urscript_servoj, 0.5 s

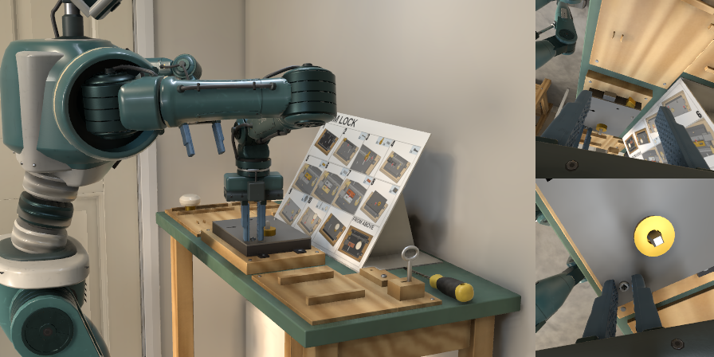R joints 95 29 -110 119 -95 72 -167, 351 -74 56, 0 1 -100, 97 -23 0, 17. L joints 99 84 -97 118 -66 73 130, 374 283 169, 6 -48 -88, 99 14 -1, 69. Torso joints 431. Base. Camera -223 -1515 477, 38 90 -20, 92 -39 0
servoj([1.6505, 0.5059, -1.9118, 2.0732, -1.6606, 1.2594, -2.9143]) # right
rq_move(216) # right
servoj([1.7357, 1.4661, -1.6995, 2.0671, -1.1556, 1.2664, 2.2612]) # left
rq_move(96) # left
set_torso([0.431])
set_base([0.000, 0.000, 0.0000])

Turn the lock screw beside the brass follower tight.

servoj([1.6500, 0.5039, -1.9104, 2.0682, -1.6529, 1.2627, -2.9231]) # right
rq_move(251) # right
